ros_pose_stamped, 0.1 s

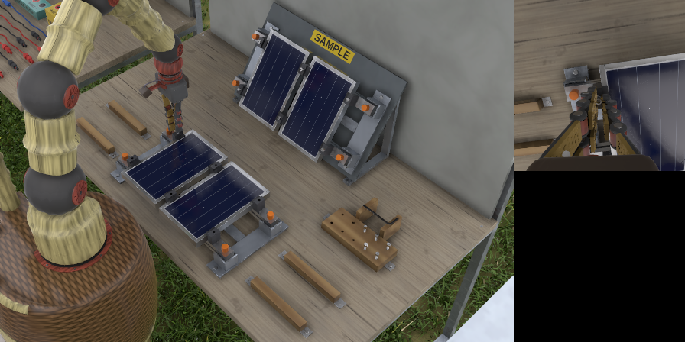R 500 240 124, 1 -1 -100, -7 -100 1, 5. Base. Camera -280 -1014 1475, 45 52 -73, 75 -66 0
pose: {position: {x: 0.4998, y: 0.2402, z: 0.1236}, orientation: {x: 0.999, y: -0.035, z: 0.004, w: 0.003}}
gripper: {position: 0.0055}
base: {forward: 0.0000, left: 0.0000, turn_left: 0.000}

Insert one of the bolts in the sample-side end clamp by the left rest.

pose: {position: {x: 0.4999, y: 0.2400, z: 0.1171}, orientation: {x: 0.999, y: -0.035, z: 0.005, w: 0.002}}
gripper: {position: 0.0000}
base: {forward: 0.0000, left: -0.0003, turn_left: 0.000}
